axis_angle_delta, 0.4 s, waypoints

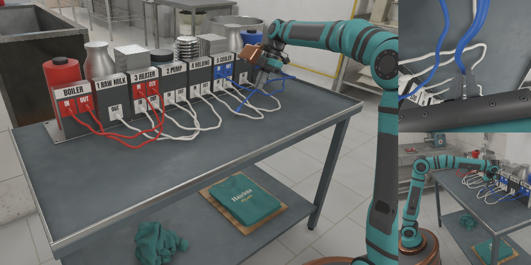R 754 127 118, -13 35 -93, -92 -39 -2, 7. Camera -304 639 568, 84 -21 -51, -23 -97 2

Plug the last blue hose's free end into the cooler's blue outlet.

position: 0.9 1.7 4.1; rotation: -0.95 -0.32 -0.03 19.7; gripper: 0.7
